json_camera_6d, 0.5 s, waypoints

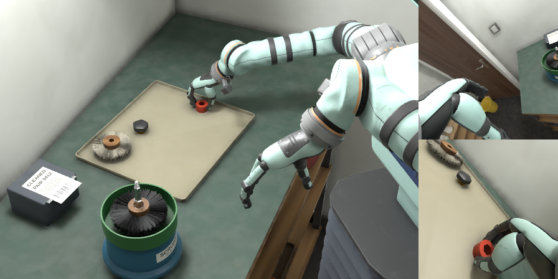R -20 -95 1860, -1 77 64, -92 -26 30, 26, tips 13 21 104, 17 59 105, 3 60 105. L 102 76 998, 0 76 64, 95 -19 23, 81, tips 13 10 103, 18 -89 104, 3 -90 105. Base. Camera 1147, 0 -76 -64
{"right": {"position": [-0.020, -0.095, 1.860], "rotation": [-0.392, 0.589, -0.706, -0.920, -0.258, 0.295], "gripper": 0.026, "thumb": [0.013, 0.021, 0.104], "index": [0.017, 0.059, 0.105], "middle": [0.003, 0.060, 0.105]}, "left": {"position": [0.102, 0.076, 0.998], "rotation": [-0.299, -0.616, 0.729, 0.954, -0.189, 0.232], "gripper": 0.081, "thumb": [0.013, 0.010, 0.103], "index": [0.018, -0.089, 0.104], "middle": [0.003, -0.090, 0.105]}, "base": [0.000, 0.000, 0.000]}

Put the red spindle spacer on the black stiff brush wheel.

{"right": {"position": [-0.020, -0.108, 1.848], "rotation": [-0.392, 0.589, -0.706, -0.920, -0.259, 0.295], "gripper": 0.011, "thumb": [0.016, 0.055, 0.089], "index": [0.017, 0.036, 0.097], "middle": [0.004, 0.046, 0.100]}, "left": {"position": [0.102, 0.076, 0.998], "rotation": [-0.299, -0.616, 0.729, 0.954, -0.189, 0.232], "gripper": 0.081, "thumb": [0.013, 0.010, 0.103], "index": [0.018, -0.089, 0.104], "middle": [0.003, -0.090, 0.105]}, "base": [0.000, 0.000, 0.000]}
